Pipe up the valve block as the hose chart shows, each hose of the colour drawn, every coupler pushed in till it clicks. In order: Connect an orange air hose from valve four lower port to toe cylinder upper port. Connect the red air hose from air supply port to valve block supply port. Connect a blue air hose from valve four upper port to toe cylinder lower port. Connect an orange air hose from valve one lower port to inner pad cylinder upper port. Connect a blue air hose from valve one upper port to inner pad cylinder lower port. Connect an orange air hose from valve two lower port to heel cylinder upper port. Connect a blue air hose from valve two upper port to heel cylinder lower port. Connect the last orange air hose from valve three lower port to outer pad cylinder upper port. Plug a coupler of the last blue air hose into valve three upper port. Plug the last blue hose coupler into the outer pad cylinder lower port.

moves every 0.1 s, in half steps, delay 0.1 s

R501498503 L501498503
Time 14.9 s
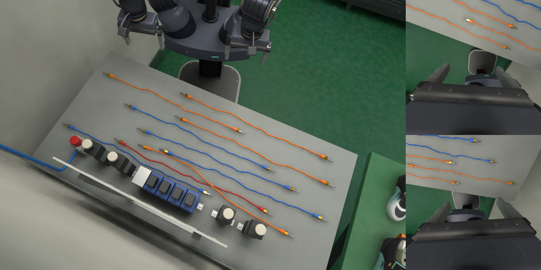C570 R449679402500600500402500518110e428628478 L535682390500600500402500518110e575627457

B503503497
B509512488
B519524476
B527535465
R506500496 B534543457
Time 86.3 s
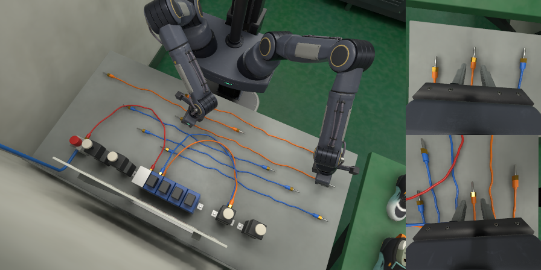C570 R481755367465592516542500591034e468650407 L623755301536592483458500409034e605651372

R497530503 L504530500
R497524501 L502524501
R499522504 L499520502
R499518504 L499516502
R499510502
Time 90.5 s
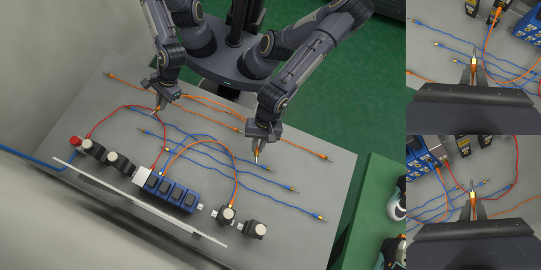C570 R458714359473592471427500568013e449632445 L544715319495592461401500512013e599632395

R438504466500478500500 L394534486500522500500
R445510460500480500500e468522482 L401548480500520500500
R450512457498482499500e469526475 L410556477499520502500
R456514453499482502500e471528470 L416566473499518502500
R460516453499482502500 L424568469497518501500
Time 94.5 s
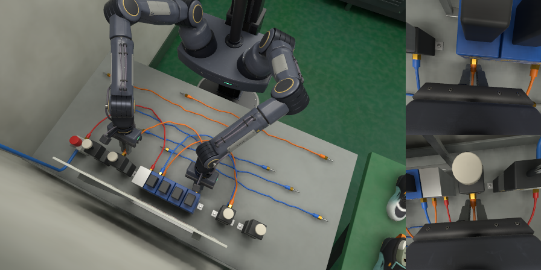C570 R427732322484592465410500543013e434657418 L495754290484592465409500542013e566671350

hold
R501496503497500501513 L500498504500500500513
hold
R501496503
L500498504
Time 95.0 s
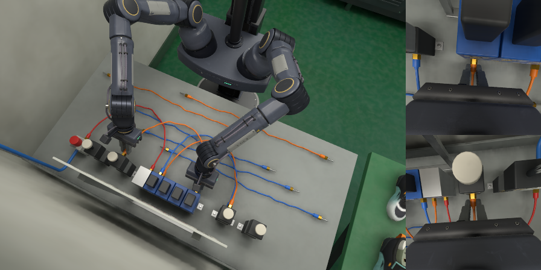C570 R427732322484592465410500543013e434657419 L495754290484592465409500542026e566670350

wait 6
L502498501
hold
hold
hold
R503472508 L505468508
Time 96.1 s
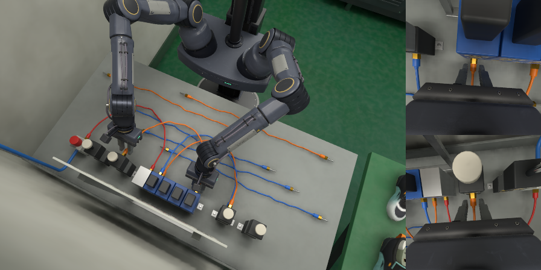C570 R427731322483592464410500543026e434657419 L495754290484592465409500542026e566670350

R508448518500502500503 L511440517500498500508e518472513
R518446548500512500500 L523418530500492500500
R523464575500522500500e511452551 L538418542500486500500
R526478589500530500500e515448557 L549410551500478500500
R522490583500534500500e519456546 L555418553500474500500
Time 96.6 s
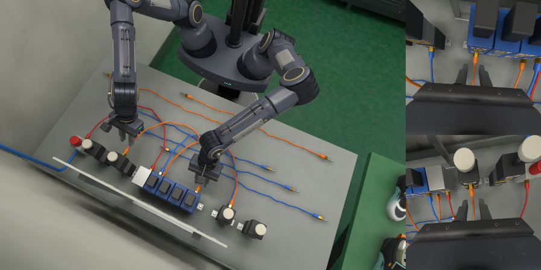C570 R430722331481592466413500550028e436648427 L499739296485592463407500537026e572660356

R514498565500536500500e522468527 L560434546500468500500
R505500549502538501500e518480513 L561454536502464501500
R502500541502538501500 L558476526502460501500
R502500539500538500500 L556494517501460498500
R500500539500536500500 L551504513501460498500
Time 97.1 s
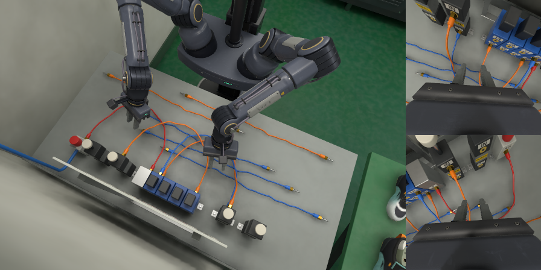C570 R433721347470592474434500575029e441640435 L514725306496592461400499509034e580646368

R498500538500536500500 L550504510500460500500
R498500538500538500500 L550504510500460500500
R500500539500538500500 L551506511500460500500
R500500539501536498500 L551506511500460500500
R500500539503536499500 L550506510500462500500e507500503
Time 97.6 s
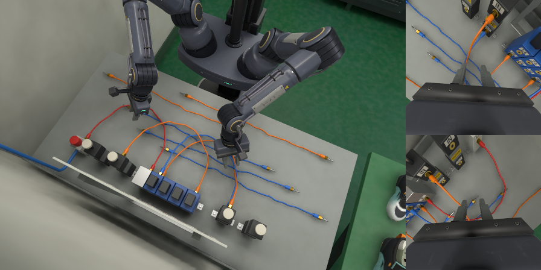C570 R433722357463592486465501594029e445637437 L529726309512592462405500470034e582642372

R500500539502538501500 L550504510500462500500
R501500537500538500500 L550504510500460500500
R500500539500538500500 L551504511500460500500
R500500539500536500500 L549506512500462500500
R498502538500536500500 L550506510500462500500
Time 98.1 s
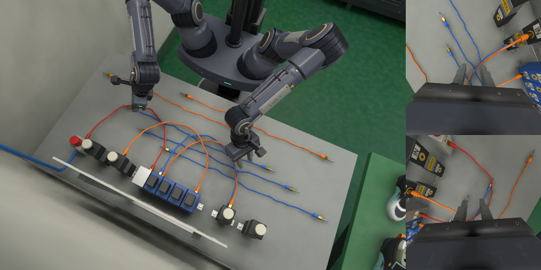C570 R433722367461592499499500600029e448635438 L541728311524592469421499439034e584641374

R498506538500536500500 L551506511500460500500
R500526534500536500500 L551506513500460500500
R501548532500534500500 L551514513500460500500
R502572522500526500500e489522466 L550536510502464501500
R500584511500516500500 L548562509502468501500
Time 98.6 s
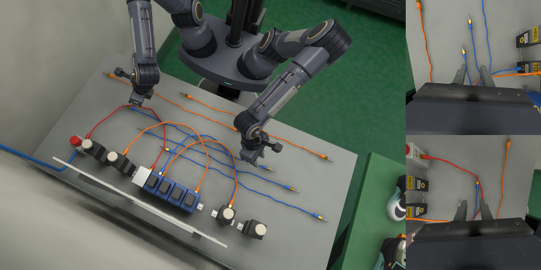C570 R433728375462592510527500596029e448636437 L553730313532592478445499417034e585640375

R500590504500510500500 L540580509500476500500
R500590504500508500500 L533588508500484500500e497532463
R501578503500506500500 L525580507500490500500e499534463
R501562503500504500500 L518564504500492500500
R501534503 L509536504
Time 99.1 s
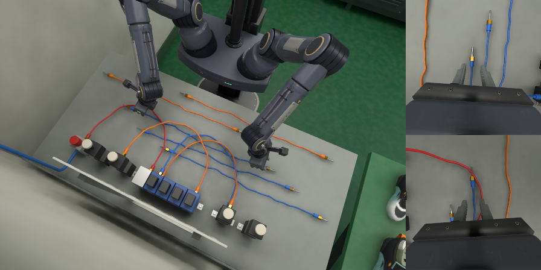C570 R433750376464592515537500593029e446644425 L563750315536592485462500407034e585647368

R499510502498502499500
L500498504
hold
hold
hold
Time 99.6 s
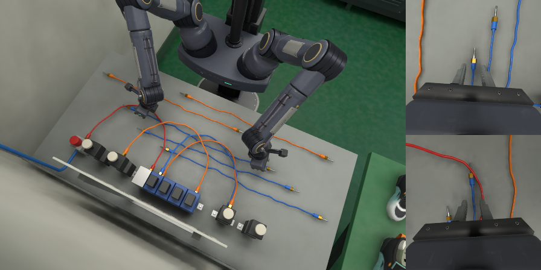C570 R433754376464592515539500592029e445646423 L564755315536592486464500407034e584649366

R489510507500500500495 L502508501498500499494
R481520512500502500500 L502520501
R481524512 L501528503500498500500
R488522508 L501526503
R496522505 L502524501
R499522504500500500514 L502520501
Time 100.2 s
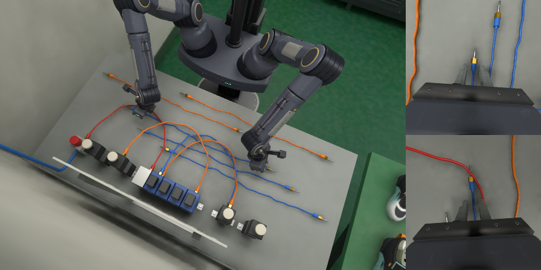C570 R429759377464592515540500592024e444647422 L564760315536592486465500406028e583651363

L501512503
R499504502
hold
hold
hold
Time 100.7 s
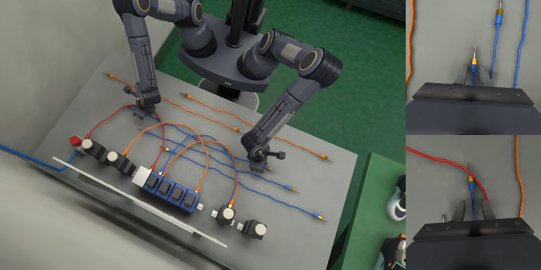C570 R429762378464592516540500592038e444649420 L564762315536592486465500406027e583652362

hold
hold
hold
hold
R499498502500500500487
R489498507
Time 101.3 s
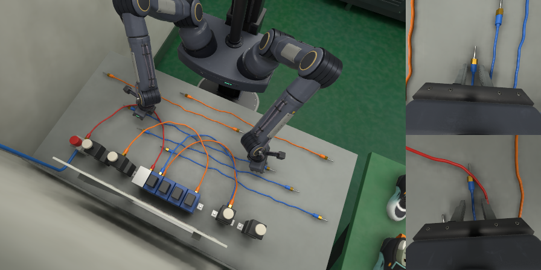C570 R429762378464592516540500592038e444649420 L564762315537592486465500406028e583652362

R476498512
R470500517
R468500516
R471502515
R476502512
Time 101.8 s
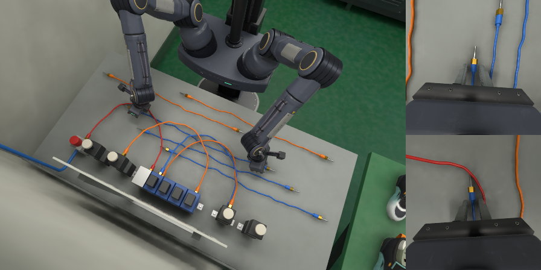C570 R423762380465592515540500592025e441648422 L564762315536592486465500406028e583652362

R484502509500500500475 L499502502500500500472
hold
hold
hold
hold
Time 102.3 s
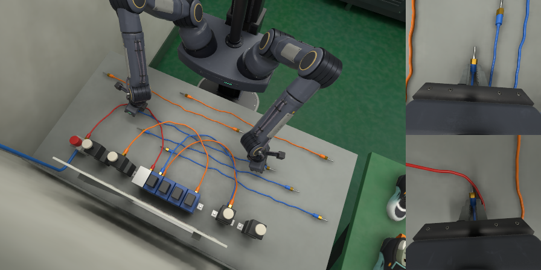C570 R420762381465592515540500592013e440648424 L564762315537592486465500406013e582652362

hold
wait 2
R524500492e504506491 L502492501
R548496482e513506482 L502484501
R566492473e523504474 L501476503
R566484473500500500500e526500478 L499472504
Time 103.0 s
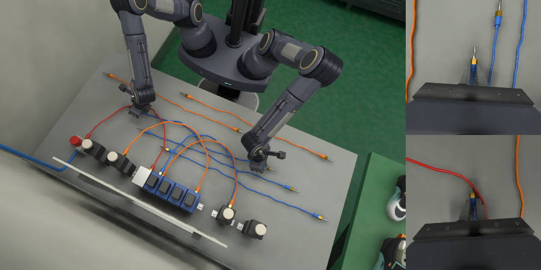C570 R428762378464592516540500592013e443649421 L565760315536592486465500406013e583651363

R555462478 L495460507
R540442485500498500500 L494448511500504500500
R527436495500486500500 L501438526500512500500
R520444503500474500500 L509434544500522500500
R516456508500466500500 L516434555500530500500
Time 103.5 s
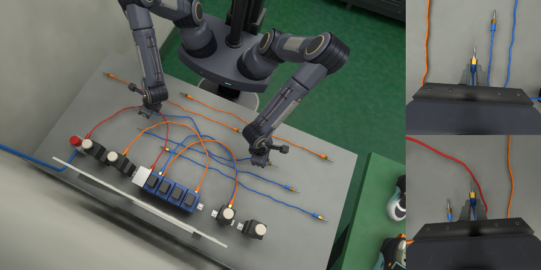C570 R438749375463592512531500595013e448643425 L565747320535592483457499410013e587642373

R514466508498462499500 L519440556500534500500
R512476507498460499500 L516446553501534498500
R509480505498460499500 L512452547501534498500
R507482505498462499500 L506460541500534500500
R505484504498462499500 L499466536502534501500
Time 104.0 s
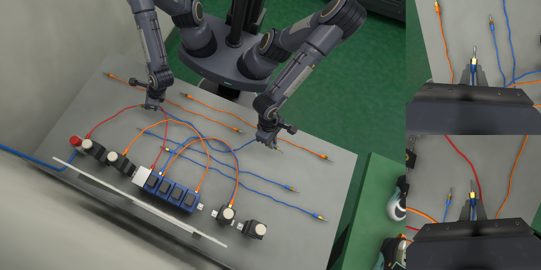C570 R440743376461592499500501600013e448638433 L568734332530592474434500425013e594633390

R503488503496460499500 L495470530502536501500
R501490503494460498500 L493472525500536500500
R499490502494462498500 L489474524500536500500
R499490502494462498500 L486474525500536500500
R500492500494462498500 L478474517500536500500
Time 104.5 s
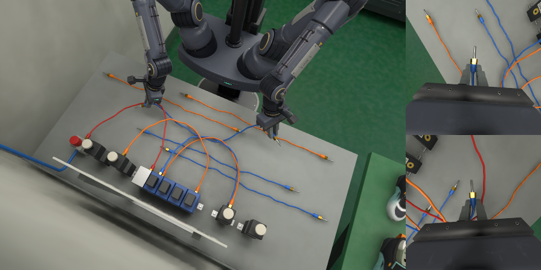C570 R441740376466592481463505593013e446634444 L566726339518592466412500453013e598628408

R499492497491460495500 L466472511500538500500
R495494496490462492500 L449472498500538500500
R494496493486466491500 L436474489500536500500
R493498489485468488500 L421474477500536500500
R493498489484468485500 L409474470500536500500
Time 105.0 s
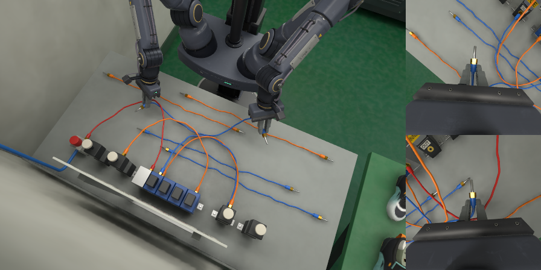C570 R440739374479591464437516576013e444633452 L554720338508592462402500481013e598628410

R490498486483468483500 L401474463499536502500
R489500483484468481500e441530531 L398478459499534502500e477520425
R485502471483470478500e420550525 L399488455499534502500
R479506460481474476500e405572520 L400500447500534500500
R473508443482478474500 L406518443498532499500
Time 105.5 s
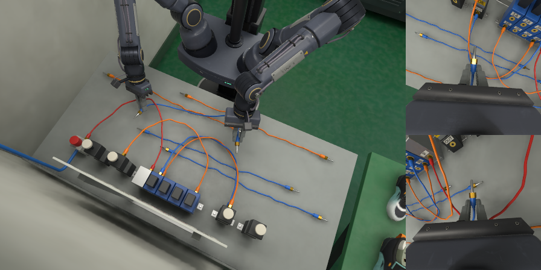C570 R437739368506586449424538553013e432639460 L528716327495592462401500513013e593632392

R466510432483480472500 L414532438497530501500
R463512422483484472500 L424544435499528502500
R463514418485488473500 L432552436499524502500
R474524415486492475500 L442560439497520501500
R490532424489494483500 L454558446497514501500
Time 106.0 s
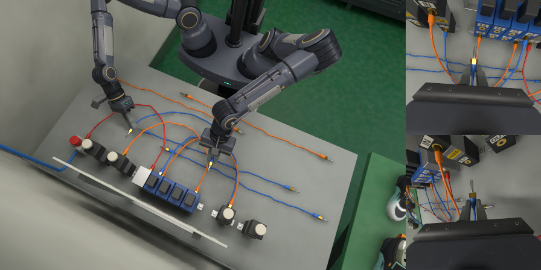C570 R427743349535573441430562535013e408667457 L507726310486592464407500537013e580644370

R512538440493496491500 L470554461500510500500
R527540452 L485548473
R531540463 L492542482e486532474
R528534470 L495534485
R517520483 L498520493
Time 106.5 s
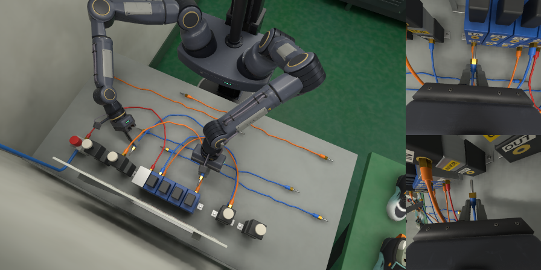C570 R431753334541568439434568531013e404684445 L500740302484592465410500543013e573654360

L501506498
hold
hold
hold
R497498490 L497500490
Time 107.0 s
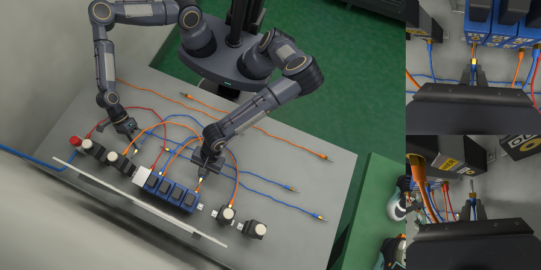C570 R432755333540568438434568531013e404685442 L500741301483592465409500542013e572656358

R493498478 L491498479498500499500
R491498473e502524477 L488498476
R490498477e503520482 L490498477
R486496474 L489498472
R484496468 L483496466
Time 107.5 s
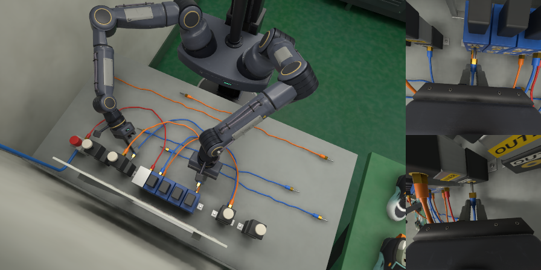C570 R430755327541568439434568531013e405689437 L497741295484592465409501542013e568660356

R481498461 L483498461
R481498459 L481498459
R480496462 L482496463
hold
hold
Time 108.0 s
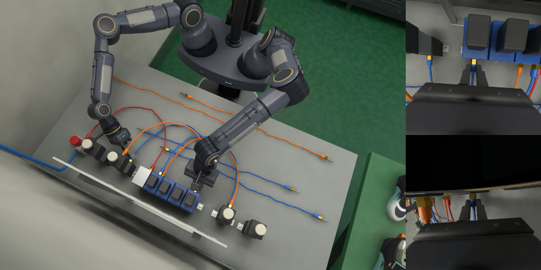C570 R428755322542569441434568531013e407693431 L495742290485593467409501542013e564665353

R492498486 L491496484
R496498494 L496496494
R500498504 L501496503
L502496505
R500496504
hold
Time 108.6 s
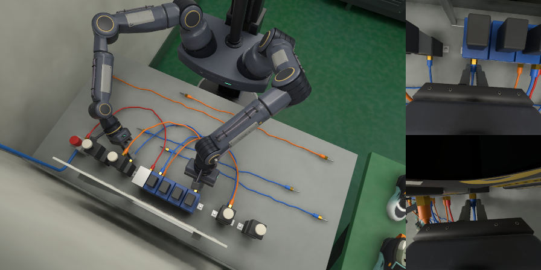C570 R428755322541568439434568531013e406691433 L495742290484592465409501542013e565663354

L500496504499500502500
hold
hold
R500496504498500499513 L500496504500500500513
hold
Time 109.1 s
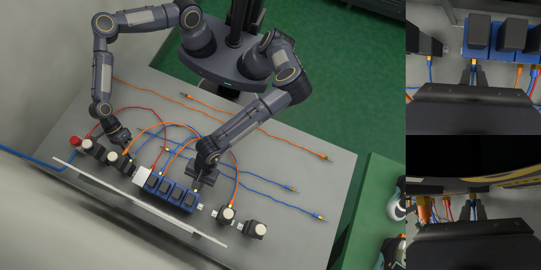C570 R428755322541568439434568531013e406691433 L495742290484592464409500542013e566663354

hold
hold
hold
L504500501
hold
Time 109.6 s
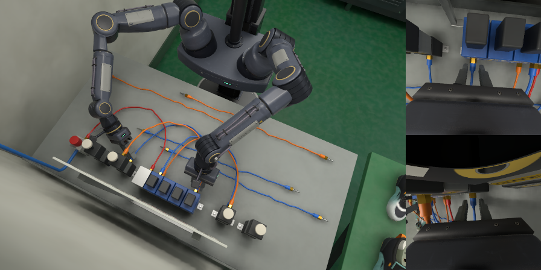C570 R427755322541567438434568531026e406691434 L495741291484592464409500542026e566663355

R502500501
hold
hold
hold
R486478514 L504472506
R474454529502502501508 L510448512500498500508
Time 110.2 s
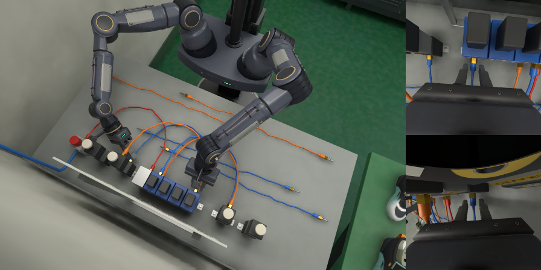C570 R427755322541567439434568531026e406692433 L495741291484592464409500542026e566663355

R475430544501506503500 L532436527499492502500e532462523
R491418552502512505500 L556442538500486500500
R506412562503516508500 L578452542500478500500
R519410567505520508500 L587462546500474500500
R530424569507526511500e553380558 L593476542502472501500
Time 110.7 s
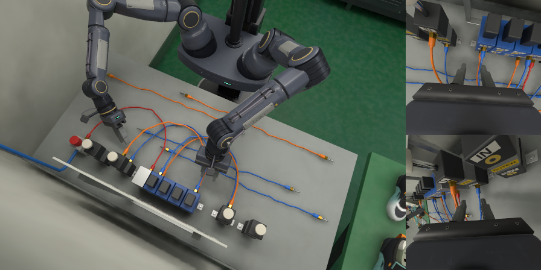C570 R424736335532570436434565538034e407674446 L507727299488592462405500531034e575651362

R537436567510532512500 L598484535502468501500
R545462562512534513500 L600494529500466500500
R549482553512534513500 L600500525501464498500
R548496548513534511500 L596504523501464498500
R546502543512534509500 L592506522502466501500
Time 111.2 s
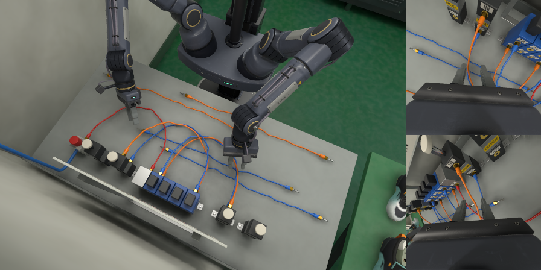C570 R434725351505578438442553562034e428643456 L532725307499592460400500502034e587640376

R547504546514534509500 L594506523500466500500
R551504547514534509500 L598504524500464500500
R549504546514536508500 L598504524500464500500e528486534
R551504547516538508500 L600504523500462500500
R549504546516538508500 L597506522501464498500
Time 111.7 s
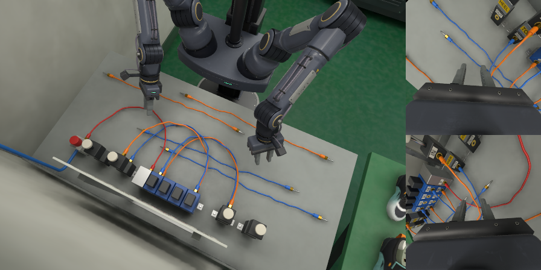C570 R447726362481584450461541583034e449630454 L557726313511592462405499470034e594635387

R549504546515536506500 L596506523501464498500
R549506546516536504500 L598504524500464500500
R551506547518536503500e520502471 L598504524500464500500
R551506547518536503500e518502468 L596504523500464500500
R551506547517536500500 L598506524500464500500
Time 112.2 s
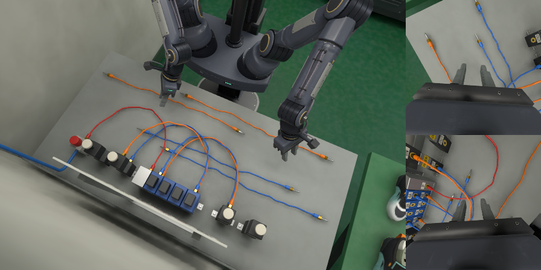C570 R461728375463589475492524597034e458628448 L585728319524592469421500438034e599632397

R550504544517534500500 L596504523500464500500
R549506546518534498500 L595508525500464500500
R548510548518534498500 L592518522500466500500
R550516549517536496500 L590532523501468498500
R549538546514532497500 L578548519501476498500
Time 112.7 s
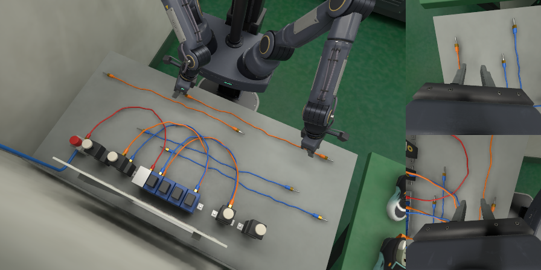C570 R474730387460592500523510597034e464629440 L610733324532592478444500417034e601631399

R546562543512528496500 L566560517500482500500
R539580538510520495500 L555570514500486500500
R531586531508514497500 L544572513500490500500
R523576524505510498500 L534564511500492500500
R518564520503508497500 L528552511
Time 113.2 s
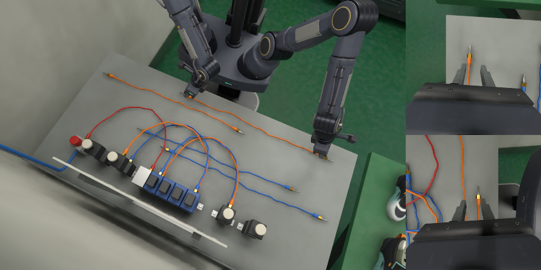C570 R483748395463592515539501592034e471633428 L623749327534592482454500411034e603636391

R510536512 L516528508
R503514508 L504510506498498499500
hold
L499498502500500500500
L499498502
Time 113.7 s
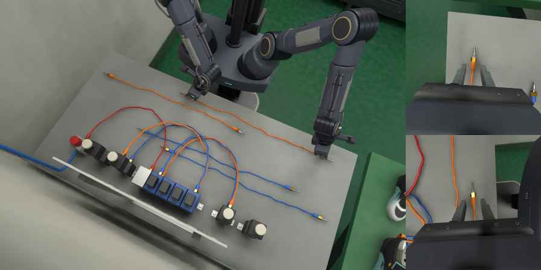C570 R485754397465592516541500591034e474637421 L626755328535592482456499410034e604639387

hold
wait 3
R497500503 L499496502
hold
hold
hold
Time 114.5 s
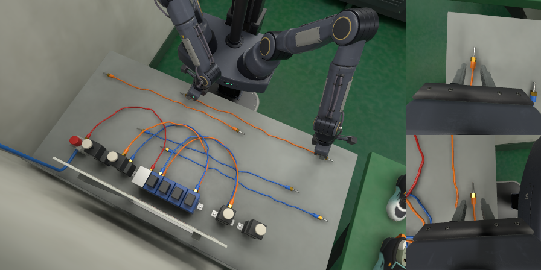C570 R484754397465592516541500591034e474637421 L626755328535592483456500410034e604639387

R499512502500502500494e520502493 L502512501500500500494e508510490
R499526504500504500500e533506487 L504524500e510516480
R500530504e534510485 L505528498e507518477
R499524504e525510486 L503522499
R499520504e522508487 L499520502
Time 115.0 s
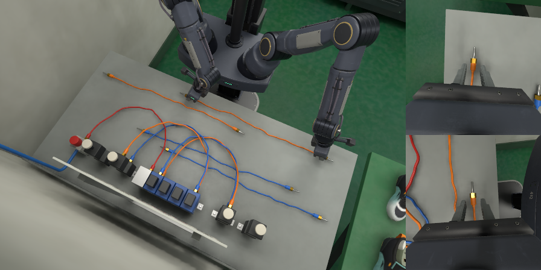C570 R484759397465592517543499590034e479638419 L627759327535592483456500410028e605641384

R499518502498502499500e521508489 L499518504
R499512502 L499510504
hold
R499502502500500500500
R499502502500500500472 L497500501500500500472
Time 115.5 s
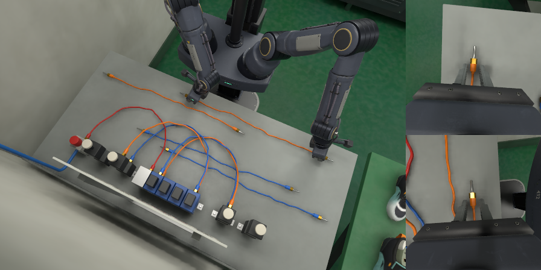C570 R484762397465592517544500590028e483639417 L627762327535592483456500410028e605643381

hold
hold
hold
hold
hold
